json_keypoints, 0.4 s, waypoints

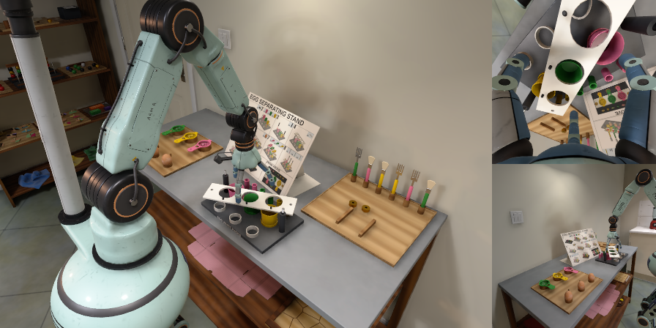R 401 4 936, 3 -5 -100, 94 35 1, 142, tips 0 -79 146, 69 40 146, -69 40 147. Base. Camera -199 -613 1596, 58 60 -55, 71 -70 -2
{"arm": {"points": [397.0, 9.7, 1055.7, 325.0, -24.4, 934.7, 477.2, 31.6, 937.1], "thumb": [0.0, -79.4, 146.4], "index": [69.1, 40.0, 146.4], "middle": [-68.8, 39.6, 146.8]}, "base": [0.0, 0.0, 0.000]}

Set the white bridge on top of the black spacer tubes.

{"arm": {"points": [406.0, 0.1, 1053.1, 333.3, -36.7, 933.5, 477.5, 37.2, 932.8], "thumb": [0.0, -78.6, 146.9], "index": [69.2, 39.8, 146.8], "middle": [-68.8, 39.5, 146.9]}, "base": [0.1, -0.2, 0.000]}
